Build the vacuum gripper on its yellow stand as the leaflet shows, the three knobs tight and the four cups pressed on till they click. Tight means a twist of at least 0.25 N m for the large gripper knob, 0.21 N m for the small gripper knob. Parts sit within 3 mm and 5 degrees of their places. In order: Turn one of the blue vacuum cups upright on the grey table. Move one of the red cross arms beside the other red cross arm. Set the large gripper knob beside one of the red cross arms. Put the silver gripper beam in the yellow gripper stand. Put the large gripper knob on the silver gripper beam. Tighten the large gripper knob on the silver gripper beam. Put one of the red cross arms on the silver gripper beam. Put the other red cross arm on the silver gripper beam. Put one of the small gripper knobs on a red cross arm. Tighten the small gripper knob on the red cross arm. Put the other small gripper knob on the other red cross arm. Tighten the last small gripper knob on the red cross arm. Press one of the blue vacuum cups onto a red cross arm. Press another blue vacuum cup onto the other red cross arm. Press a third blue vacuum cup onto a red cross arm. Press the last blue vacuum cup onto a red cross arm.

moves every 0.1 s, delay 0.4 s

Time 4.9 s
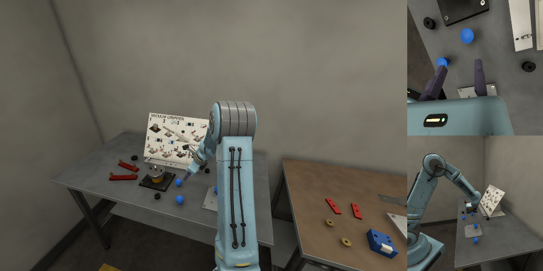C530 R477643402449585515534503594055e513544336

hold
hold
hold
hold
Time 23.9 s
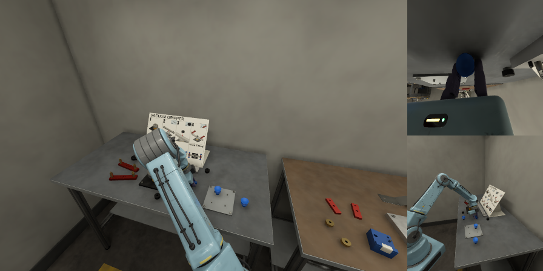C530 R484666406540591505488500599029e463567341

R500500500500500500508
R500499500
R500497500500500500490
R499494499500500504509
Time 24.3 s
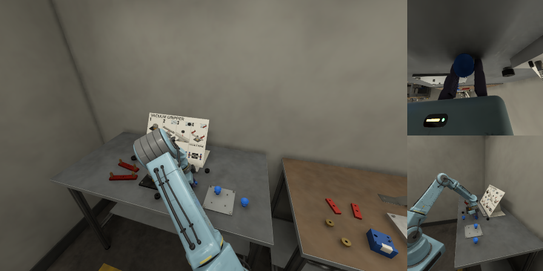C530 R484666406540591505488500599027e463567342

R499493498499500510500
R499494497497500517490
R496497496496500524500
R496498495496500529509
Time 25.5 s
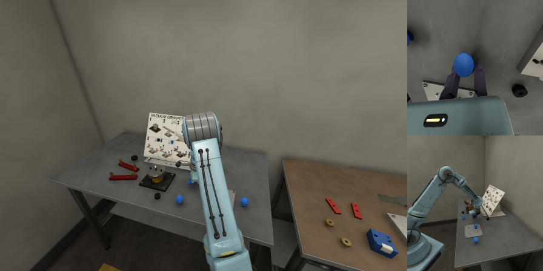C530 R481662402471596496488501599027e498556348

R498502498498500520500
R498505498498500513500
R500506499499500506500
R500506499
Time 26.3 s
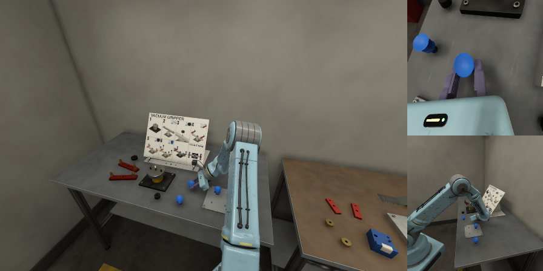C530 R479663399418556490488500599027e529568359

hold
R500500500500500500530
hold
hold
hold
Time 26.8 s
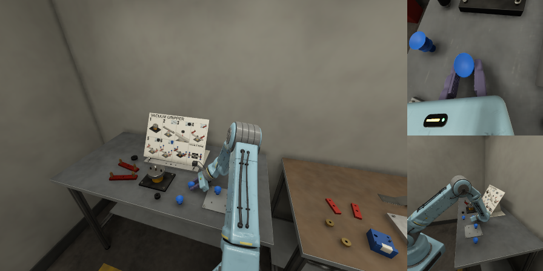C530 R479665399418556490488500599027e530569360

hold
hold
hold
hold
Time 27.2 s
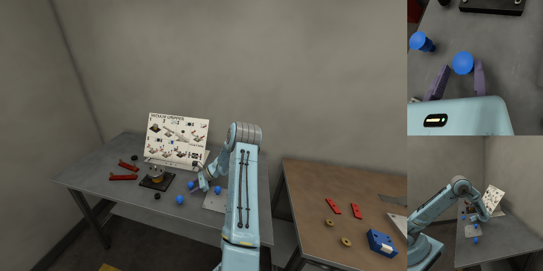C530 R479665399418556490488500599055e530569360

R500500501
R500499503
R500498504
R499495505
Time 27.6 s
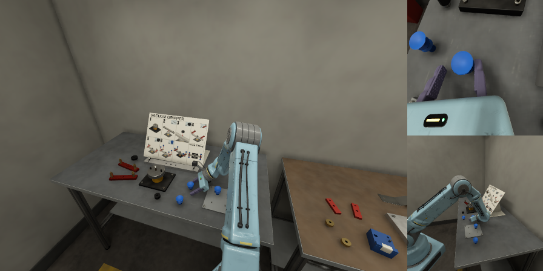C530 R479665399418556490488500599057e530569360

R497486507
R495477509
R487470514
R476467521500500500491
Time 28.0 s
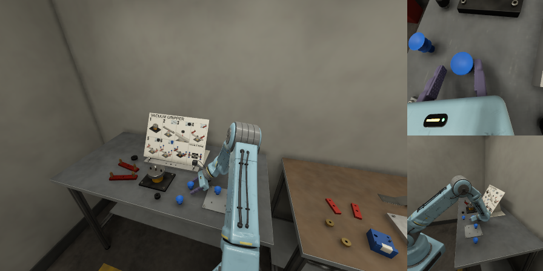C530 R479664401418556490488500599057e529569360

R465469528
R459473532500501500500
R454478533499503498500
R450481531499505496500
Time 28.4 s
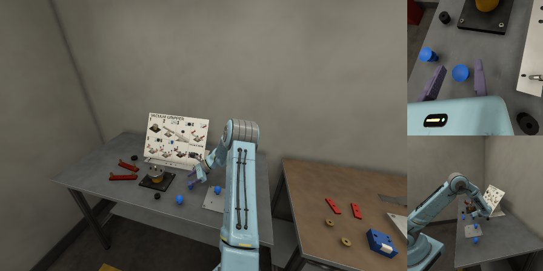C530 R474653406418556490488500599057e526565357

R447485530499508494500
R447490529499510493500
R445494528499512492500
R443497527499513492500
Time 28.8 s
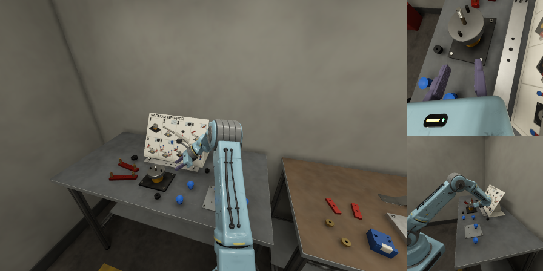C530 R456641420419558491491501600048e514566359

R442501524500513492500
R442506521500514493500
R443512516500514493500
R445519511501514493500
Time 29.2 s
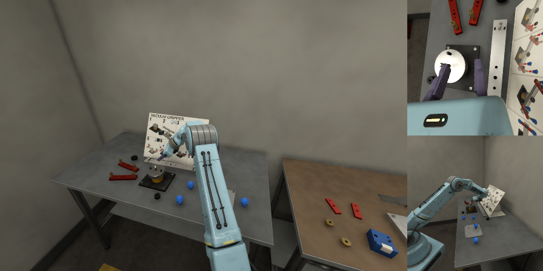C530 R432637432425566502506504600048e495571360

R452527503502514494500
R464532495502513496500
R479528492501510497500
R490521493501507498500
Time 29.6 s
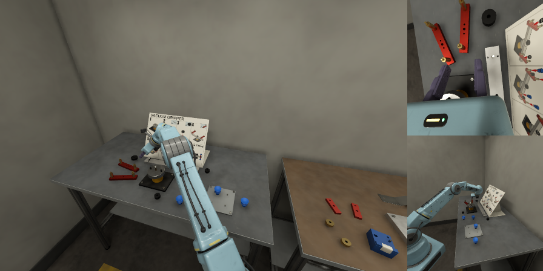C530 R407640440434574515526504597048e474583360

R497512496
hold
hold
hold
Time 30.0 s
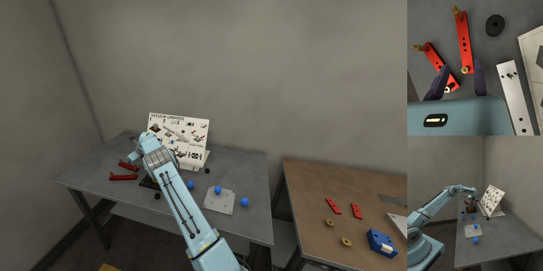C530 R394651439442577526541501591048e459592356

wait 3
R497506501
R493512502
R489519502
R488522502
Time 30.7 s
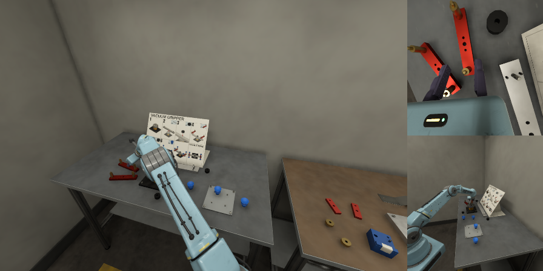C530 R393653438443577527543500590048e458591354

R490520501
R492515500
R495508499500500500500
R498504499
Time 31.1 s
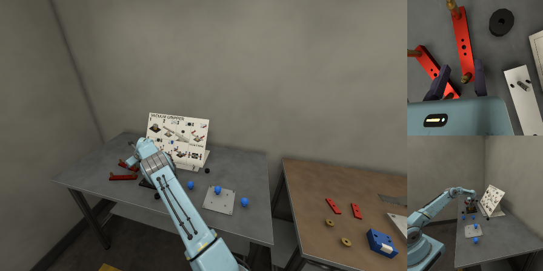C530 R390659439443578527543500590048e456597356

hold
hold
hold
R500500500500500500460
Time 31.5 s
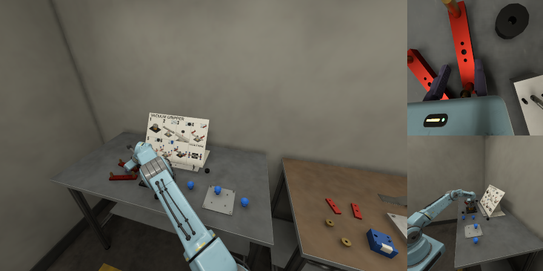C530 R387665439443578527543500590048e454604356

R500500500500500500460
R500500500500500500460
R500500500500500500464
hold
hold
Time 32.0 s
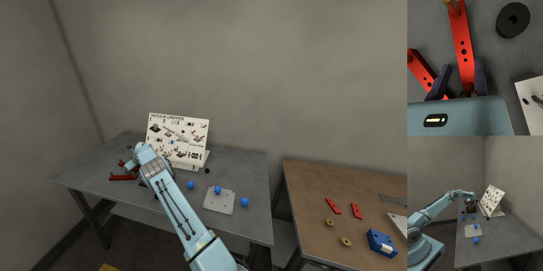C530 R387665439443578527543500590041e454604356

hold
hold
R501497499
R502493499
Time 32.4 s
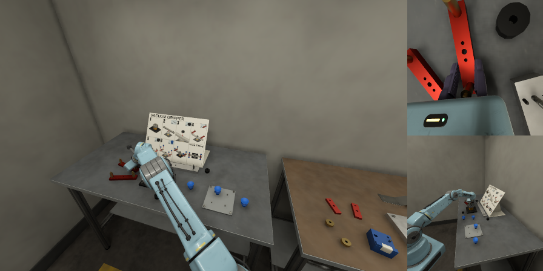C530 R387665439443578527543500590027e454604356

R505483498
R507475495
R509467488500499500500
R508464480500497500500
R505467468500495500500
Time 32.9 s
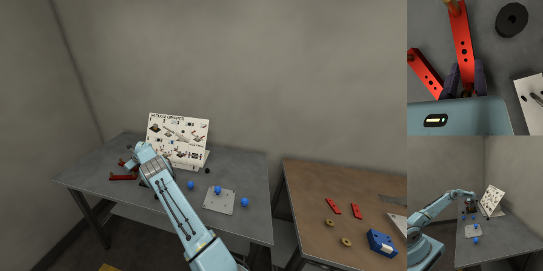C530 R387664438443578527543500590027e454602356

R501474457499494500500
R498486448499493500500
R498497445500493500500
R498511447500495500500e511473485
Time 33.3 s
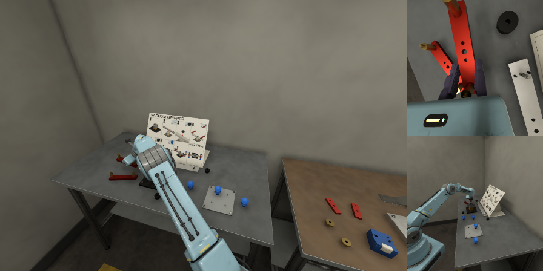C530 R391649431443578526540499592027e457587351

R498521454499496500500e510485494
R499530467
R499532479
R501529490500500501500
